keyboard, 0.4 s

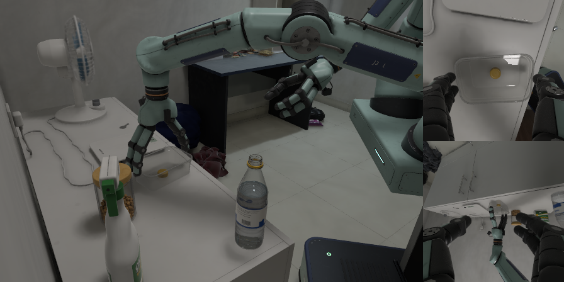R 198 308 880, -81 57 -14, 17 0 -99, 92, tips 0 -58 176, 15 56 178, -15 56 178. L -141 441 777, -1 100 -1, 70 1 72, 152, tips 0 94 175, 15 -89 177, -15 -89 177. Camera 510, 0 45 89, 100 -1 0

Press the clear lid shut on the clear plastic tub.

L> f2 x7
